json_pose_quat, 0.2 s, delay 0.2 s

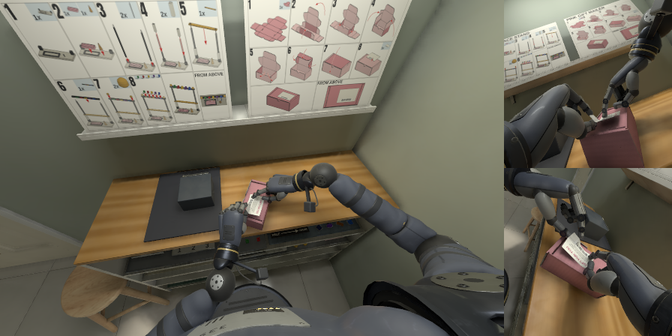R 434 -134 869, 5 13 -99, 45 88 14, 0, tips 33 78 94, 30 116 118, 5 40 64, -9 38 59, -22 38 55. L 398 -32 906, 76 -38 -53, -58 -1 -82, 2, tips 16 -32 124, 16 -55 125, 7 -43 68, -10 -41 61, -21 -40 55. Base. Head -9 49. Camera 123 -13 1422, 65 -10 -75, -15 -99 0
{"right": {"position": [0.434, -0.134, 0.869], "rotation": [0.008, 0.234, 0.970, 0.070], "gripper": 0.000, "thumb": [0.033, 0.078, 0.094], "index": [0.030, 0.116, 0.118], "middle": [0.005, 0.040, 0.064], "ring": [-0.009, 0.038, 0.059], "little": [-0.022, 0.038, 0.055]}, "left": {"position": [0.398, -0.032, 0.906], "rotation": [0.197, -0.556, 0.677, -0.441], "gripper": 0.002, "thumb": [0.016, -0.032, 0.124], "index": [0.016, -0.055, 0.125], "middle": [0.007, -0.043, 0.068], "ring": [-0.010, -0.041, 0.061], "little": [-0.021, -0.040, 0.055]}, "base": [0.000, 0.000, 0.000], "head": [-0.152, 0.852]}

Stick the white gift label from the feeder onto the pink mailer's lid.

{"right": {"position": [0.434, -0.137, 0.854], "rotation": [0.001, 0.238, 0.971, 0.035], "thumb": [0.033, 0.078, 0.095], "index": [0.025, 0.101, 0.123]}, "left": {"position": [0.395, -0.026, 0.905], "rotation": [0.196, -0.556, 0.677, -0.440], "gripper": 0.003, "thumb": [0.016, -0.032, 0.125], "index": [0.015, -0.059, 0.125], "middle": [0.007, -0.043, 0.070], "ring": [-0.010, -0.041, 0.063], "little": [-0.022, -0.040, 0.057]}, "head": [-0.150, 0.850]}
